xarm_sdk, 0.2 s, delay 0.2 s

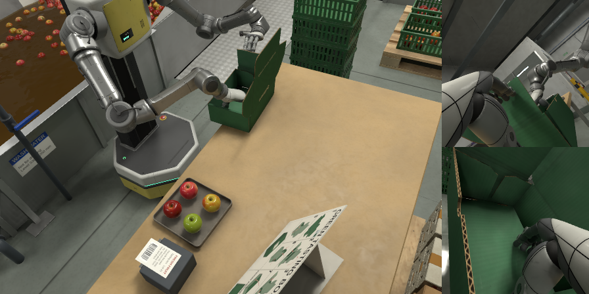R 667 -42 817, 1 1 -100, 66 75 1, 89, tips 10 -2 133, 25 103 136, 6 104 134, -11 104 131. L 594 193 915, 26 -79 -56, -17 54 -83, 104, tips 9 10 133, 24 -113 135, 6 -113 135, -11 -113 131. Base. Camera 1242 -938 1812, -40 52 -75, 85 52 -10
right.set_servo_cartesian([666.6, -42.0, 817.0, 179.2, 0.4, 138.4])
right.set_gripper_position(733)
right.move_thumb(10.0, -2.3, 133.2)
right.move_index(24.5, 103.1, 135.5)
right.move_middle(6.4, 103.6, 134.4)
right.move_ring(-11.4, 104.3, 131.3)
left.set_servo_cartesian([593.7, 192.8, 914.8, -124.2, 0.2, -161.8])
left.set_gripper_position(850)
left.move_thumb(8.8, 9.7, 133.2)
left.move_index(24.3, -112.8, 134.7)
left.move_middle(5.9, -113.0, 134.8)
left.move_ring(-11.4, -113.5, 131.4)
base.move(0.0, 0.0, 0.0)

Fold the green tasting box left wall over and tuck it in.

right.set_servo_cartesian([665.3, -43.8, 806.4, 179.5, -0.1, 138.4])
right.set_gripper_position(713)
right.move_thumb(10.0, 0.6, 133.8)
right.move_index(24.5, 102.5, 135.5)
right.move_middle(6.4, 103.6, 135.5)
right.move_ring(-11.4, 104.5, 131.3)
left.set_servo_cartesian([600.9, 167.9, 918.4, -125.1, 0.3, -163.6])
left.move_thumb(9.0, 9.6, 133.3)
left.move_index(25.3, -113.9, 134.7)
left.move_middle(5.9, -113.1, 134.7)
left.move_ring(-11.4, -113.6, 131.4)
